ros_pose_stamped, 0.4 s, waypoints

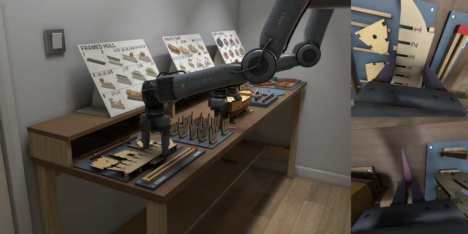R 422 -67 816, 0 -1 -100, -11 99 -1, 16. L 476 359 834, 0 0 -100, -100 2 0, 69. Base. Camera -147 1286 1277, 48 -83 -28, -86 -50 -1
right_pose: {position: {x: 0.4220, y: -0.0669, z: 0.8164}, orientation: {x: 0.056, y: -0.998, z: 0.003, w: 0.001}}
right_gripper: {position: 0.0156}
left_pose: {position: {x: 0.4763, y: 0.3590, z: 0.8343}, orientation: {x: -0.700, y: 0.714, z: 0.000, w: 0.002}}
left_gripper: {position: 0.0692}
base: {forward: 0.0000, left: 0.0000, turn_left: 0.000}

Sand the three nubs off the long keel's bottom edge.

right_pose: {position: {x: 0.4229, y: -0.0559, z: 0.8633}, orientation: {x: 0.063, y: -0.998, z: -0.005, w: -0.020}}
right_gripper: {position: 0.0003}
left_pose: {position: {x: 0.4756, y: 0.3557, z: 0.8723}, orientation: {x: -0.702, y: 0.712, z: -0.001, w: 0.002}}
left_gripper: {position: 0.0596}
